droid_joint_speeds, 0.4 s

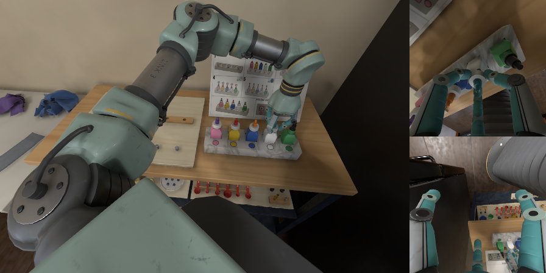R joints 155 48 -138 130 -80 88 123, 335 -255 1122, 0 0 -100, 0 100 0, 142, tips 0 -82 147, 71 41 147, -71 41 147. L joints 106 24 -115 82 -99 88 -33, 567 139 972, 0 0 -100, 49 -87 0, 27, tips 0 21 146, 18 -11 146, -19 -11 146. Torso joints 370. Base. Head 41 49. Camera 85 50 1402, 50 43 -75, 65 -76 0

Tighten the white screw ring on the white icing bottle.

[0.00, 0.00, 0.00, 0.00, 0.00, 0.00, 0.00, 0.00, 0.000, 0.000, 0.000, 0.000, 0.000, 0.000, 0.000, 0.000, 0.000, 0.03, -0.01, -0.05, 0.01, 0.06, -0.06, -1.90, 0.91, 0.000, 0.000, 0.000, 0.000, 0.000, 0.000, 0.000, 0.000, 0.000, 0.000, 0.000, 0.000, 0.000, 0.00, 0.00]
